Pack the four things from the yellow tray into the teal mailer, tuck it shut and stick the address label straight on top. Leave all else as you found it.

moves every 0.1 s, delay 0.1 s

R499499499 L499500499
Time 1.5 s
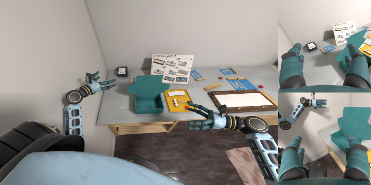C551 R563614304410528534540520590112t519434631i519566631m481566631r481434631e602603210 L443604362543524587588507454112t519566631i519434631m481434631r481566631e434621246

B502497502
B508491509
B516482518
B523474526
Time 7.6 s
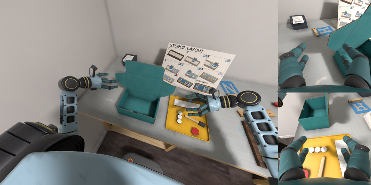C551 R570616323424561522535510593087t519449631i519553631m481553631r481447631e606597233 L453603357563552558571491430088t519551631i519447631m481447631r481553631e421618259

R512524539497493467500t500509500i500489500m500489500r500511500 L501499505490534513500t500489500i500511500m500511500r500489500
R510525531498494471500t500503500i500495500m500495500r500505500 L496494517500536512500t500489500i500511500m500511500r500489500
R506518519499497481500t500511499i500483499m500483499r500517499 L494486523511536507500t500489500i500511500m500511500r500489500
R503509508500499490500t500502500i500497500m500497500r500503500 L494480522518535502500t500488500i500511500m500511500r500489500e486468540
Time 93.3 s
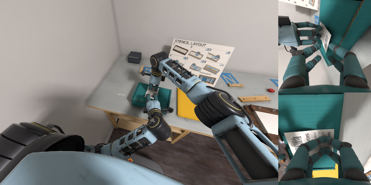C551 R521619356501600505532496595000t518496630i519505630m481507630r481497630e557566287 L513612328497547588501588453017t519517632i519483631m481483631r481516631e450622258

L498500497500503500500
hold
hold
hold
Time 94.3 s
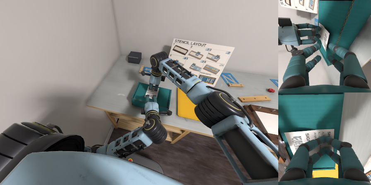C551 R521619356501600505532496595000t518496630i519505630m481507630r481497630e557566287 L512612326502547588498588453017t519517632i519483631m481483631r481516631e447622257

hold
R502513500t500521488i500469479m500471481r500528480 L486497507496498500500e497500503
R502512500t500511493i500480488m500481489r500517489 L472493513492495499500e497500503
R502511500t500496499i500500498m500499498r500497498 L462492518490493499500
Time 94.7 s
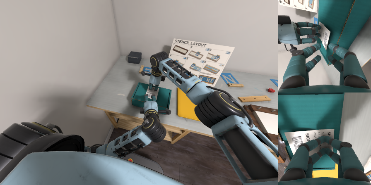C551 R521619356501600504532496595000t518496630i519505630m481507630r481497630e557566287 L508611328501550586500586450018t519517632i519483631m481483631r481516631e446622258

R501509500t500487501i500512501m500510501r500485501 L461495520490493500500
R501498500497500500500t500488502i500513502m500511502 L462498521492494500500
R501488497t500489503m500511503r500487503 L463499521493495500500
R499485483498500500500t500491502i500511502m500510502r500490502e518498500 L466500519494496500500
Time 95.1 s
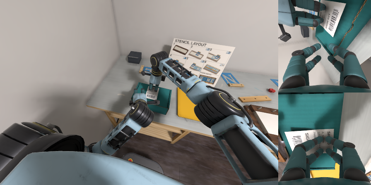C551 R521619355501600502532498595010t518486630i519512630m481513630r481487630e556566286 L495610334496559581504581441018t519517631i519483631m481483631r481516631e445622257

R498488467t500497501i500505501m500504501r500496501e536506496 L470499515495496500500
R499499466t500499500i500501500m500501500r500499500 L476499511497497500500
R500510476499500500500t500501500 L482500509497497500500
R500515488r500501500 L489501506
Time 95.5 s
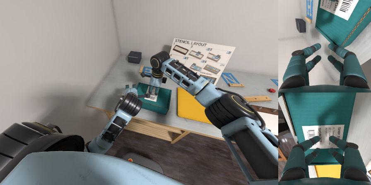C551 R521616346501600502532498595021t518481631i519519631m481519631r481481631e565567284 L484610339493564577507577437018t519517632i519483631m481483631r481516631e443622258

R500516495 L494501503
R500511498
R500507498 L500500499
R500498499
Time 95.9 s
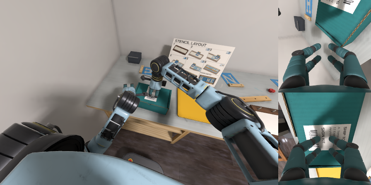C551 R521619345501600502532498595020t518482631i519518631m481519631r481482631e568570284 L482610341492565576508576436018t519517632i519483631m481483631r481516631e443622259

R499489499
R490486497m500498501
R481488495m500499500
R481499494
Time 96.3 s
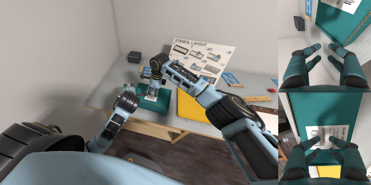C551 R518616344501600501532499595019t518482631i519518631m481518631r481482631e565568284 L482610340492565576508576436018t519517632i519483631m481483631r481516631e442622258

R488510496
R496516498
R499516499
R500510499
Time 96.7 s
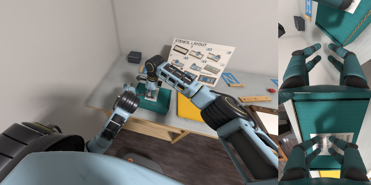C551 R515619343501600501532499595019t518482631i519517631m481517631r481482631e563569284 L482610340492565576508576436018t519517632i519483631m481483631r481516631e443622259

R500507498m500501501
R500498499
R501489498i500500501
R505486493
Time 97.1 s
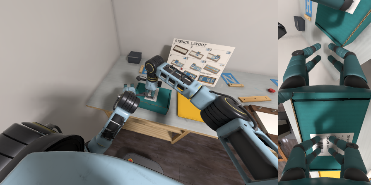C551 R515619344501600501532498595019t518482631i519518631m481518631r481482631e563570284 L482610341492565576508576436018t519517632i519483631m481483631r481516631e443622259

R510488486
R510499485
R507509490
R503515495e504504498
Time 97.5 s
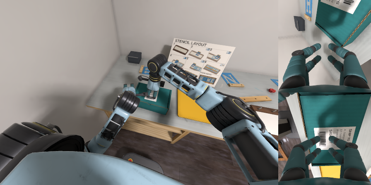C551 R517617339501600502532498595020t518482631i519518631m481518631r481482631e568571283 L482610341492565576508576436018t519517632i519483631m481483631r481516631e442622259

R501516498
R500511499
R500506498
R500493499
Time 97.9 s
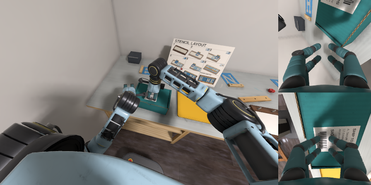C551 R518620340501600502532497595019t518483631i519518631m481518631r481482631e569571283 L482610341492565576508576436018t519517632i519483631m481483631r481516631e442622259

R502478499
R511465496503500504500
R523462490507499507500
R535469486510499511500
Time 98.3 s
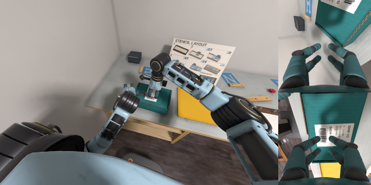C551 R520612338498600504532497595020t518482631i519518631m481518631r481482631e572569282 L483611340492565576508576435018t519517632i519483631m481483631r481516631e443622258

R542477484511498512500
R544483484512498513500
R544484484512498513500
R541486485512498513500e547507457
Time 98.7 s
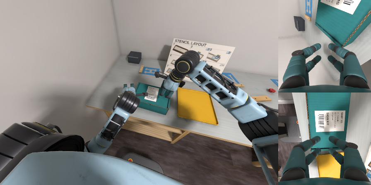C551 R536602333481596520531486594020t518482631i519518631m481518631r481482631e596573269 L482610340492565576508576436018t519517632i519483631m481483631r481516631e442622258

R535488487510499511500
R523492491506499507500
hold
hold
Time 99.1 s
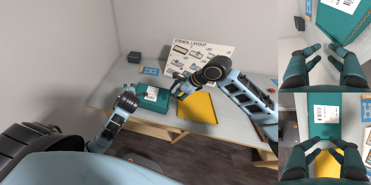C551 R545599330471591529531481593020t518482631i519518631m481518631r481482631e605574259 L482610341492565576508576436018t519517632i519483631m481483631r481516631e442622259

R499500500500500500500
hold
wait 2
L499499499
L498499497
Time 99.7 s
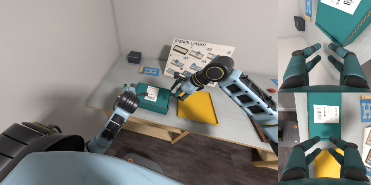C551 R545599330471591529531481593020t518482631i519518631m481518631r481482631e606574258 L482610341492565576508576436018t519517632i519483631m481483631r481516631e442622259

hold
hold
hold
L500499499
